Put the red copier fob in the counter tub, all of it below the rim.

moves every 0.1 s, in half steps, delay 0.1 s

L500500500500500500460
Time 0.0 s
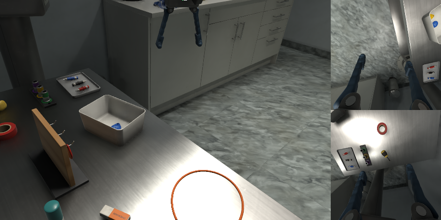C534 R360560430500600500421500438124e277493420 L511576461500600500403500476124e429525450

L492502486497504500460
L480504464492512500460
L464508435484522501500
L449512411480530502460
L441514394476536504464
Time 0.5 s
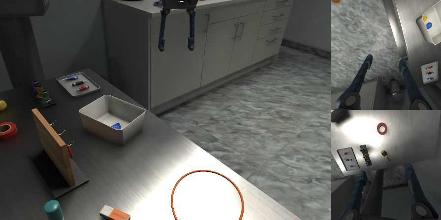C534 R360560430500600500421500438124e277493420 L506577453499600493401498486084e425525449

L435514385473540503500
L433514382472542505500
L433514379470542503500
L431514378470542503500
L431514378470540503500
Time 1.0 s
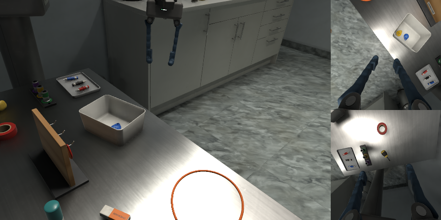C534 R360560430500600500421500438124e277493420 L493580429492597476401496515048e415524446

L430514379470540503500
L431514381470540503500
L430514382470542503500
L430518382470542503500e486506497
L431522383470542503500
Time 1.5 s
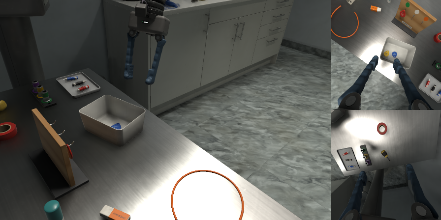C534 R360560430500600500421500438124e277493420 L479583404480590461410500544048e409525445

L431526384470542503500
L435532391472540502500
L439540398473538503500
L449544411474534502500
L457544425477528502500
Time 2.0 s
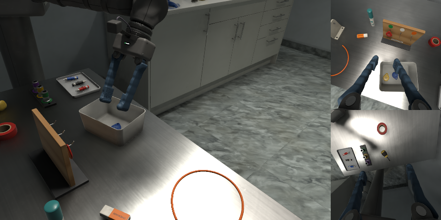C534 R360560430500600500421500438124e277493420 L465590382466581453426508567048e411530445

L468538443482522501500
L474530458486516502500
L484522474490510501500
L493512487
hold
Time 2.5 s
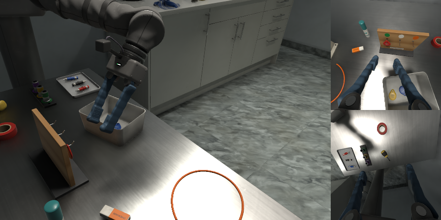C534 R360560430500600500421500438124e277493420 L460596374459576450434514574048e415534447

hold
hold
L486512483500502500500
L473524465500504500500
L459536451500506500500
L456540448500506500500
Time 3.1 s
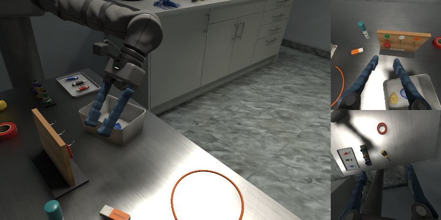C534 R360560430500600500421500438124e277493420 L458598370458576450435514575048e415536447

L457534452
L464528459500504500500
L471522469
L477516475
L479514478
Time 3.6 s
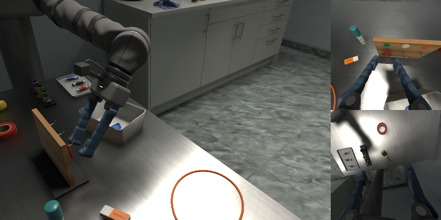C534 R360560430500600500421500438124e277493420 L450605362456576452438513577048e417539448

L479510481
L486508485
L489504491
L496502496
hold
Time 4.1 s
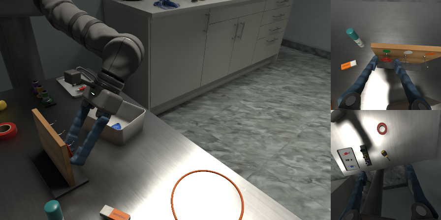C534 R360560430500600500421500438124e277493420 L447606359456576452438514577048e417540448

hold
L499500499500500500475
hold
hold
hold
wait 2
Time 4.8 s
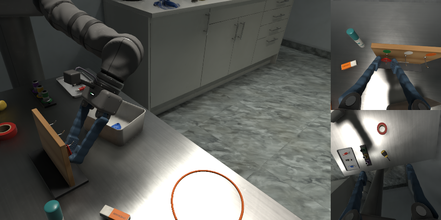C534 R360560430500600500421500438124e277493420 L447606359457576451438514577029e417540448

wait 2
L503500503503500494490
L507498507507500490500
L512496510512500483500
L514494512516500479500
L517494512518500478500
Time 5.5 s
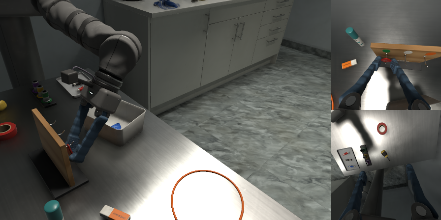C534 R360560430500600500421500438124e277493420 L448606360461580455439514578029e415539447

L514492512519500476500
L514490512518500481500
L514488512513500485500
L515484510
L514484512
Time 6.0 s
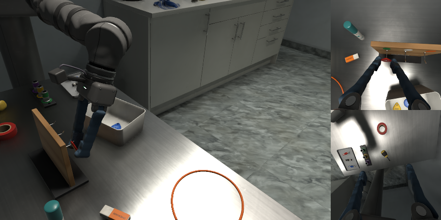C534 R360560430500600500421500438124e277493420 L451604362473590465441513579029e412537446

L515482513
L518482516
L518480516
L518482513
L512486510
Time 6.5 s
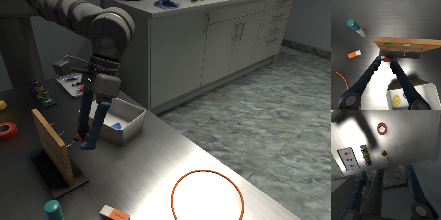C534 R360560430500600500421500438124e277493420 L454601365474590465441514579029e412535446

L507494504
hold
hold
L501490521503508497500
L503480547507516493500
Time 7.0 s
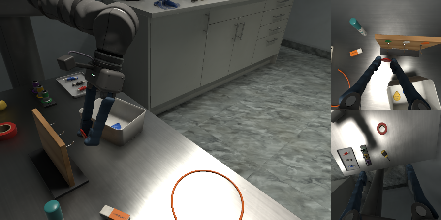C534 R360560430500600500421500438124e277493420 L455599366474590465441513579029e412535446

L504470574512526489500
L505468592517532486500
L504474603519536485500
L505482611520538484500e452474493
L504494612520538484500
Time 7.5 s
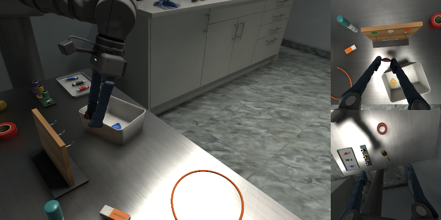C534 R360560430500600500421500438124e277493420 L456594382476594477458512590029e402531445

L505504611522536485500
L504510601520534486500
L506510588517530486500
L504510574514526489500
L504508560512520492500
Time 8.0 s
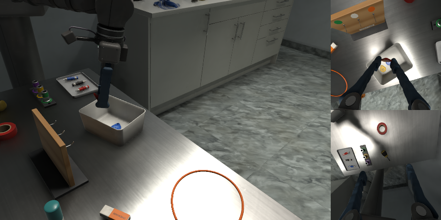C534 R360560430500600500421500438124e277493420 L458595402483598493481504598029e393529444

L503506538509514495500
hold
hold
hold
hold
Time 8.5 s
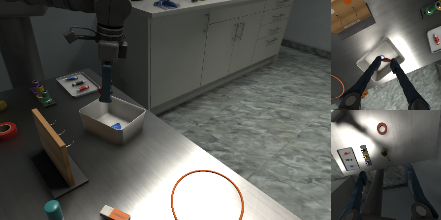C534 R360560430500600500421500438124e277493420 L458596408486599499489500599029e392529444

L497528500
L492554500
L489580500
L487588498
L489582497
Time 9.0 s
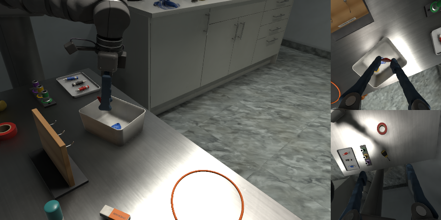C534 R360560430500600500421500438124e277493420 L457606408486599499489499599029e391536445

L490572498
L493556498
L493544498
L496532498
L496524501500500500511
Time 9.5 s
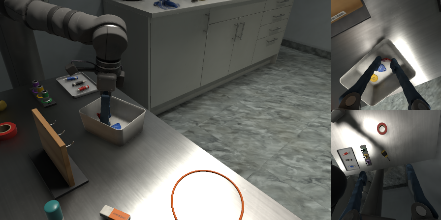C534 R360560430500600500421500438124e277493420 L455618408486599499489500599029e391543446

L497514500
L500508500
hold
hold
hold
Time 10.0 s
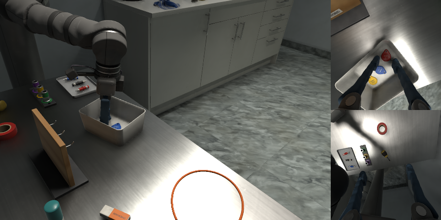C534 R360560430500600500421500438124e277493420 L455620408486599499489500599040e391544447

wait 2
L501482501
L503462500
L506436500
L508418500
L511402500e502434490
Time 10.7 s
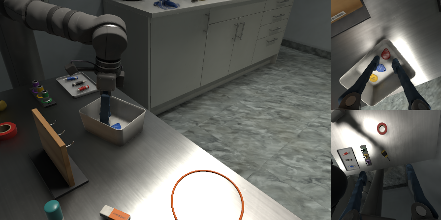C534 R360560430500600500421500438124e277493420 L455613408486599499489500599040e390539446

L513392502
L513390502500500500500
L513396502500500500540
L510406502500500500540
L510420502501500501540
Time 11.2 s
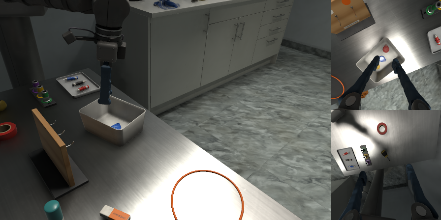C534 R360560430500600500421500438124e277493420 L458592408487599498489500599040e391526444

L506446500501500501540
L503472500501500501540
L500492500500500500540
L500498500500500500540
L500500500500500500540
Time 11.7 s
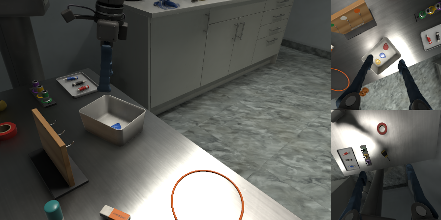C534 R360560430500600500421500438124e277493420 L459584408486599498488500599084e392521444

L500500500500500500531
hold
hold
hold
hold
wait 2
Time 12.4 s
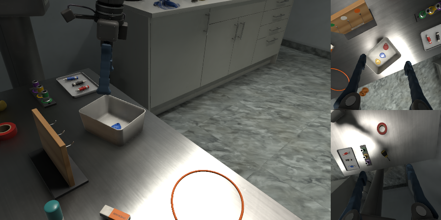C534 R360560430500600500421500438124e277493420 L459584408486599498488500599122e392521444

hold
hold
hold
hold
hold
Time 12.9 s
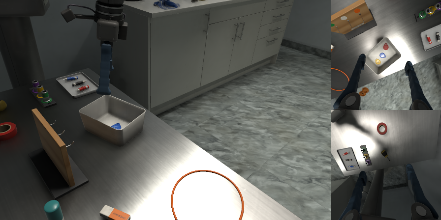C534 R360560430500600500421500438124e277493420 L459584408486599498488500599124e392521444

hold
hold
hold
hold
hold
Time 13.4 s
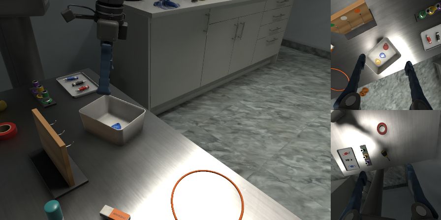C534 R360560430500600500421500438124e277493420 L459584408486599498488500599124e392521444

done
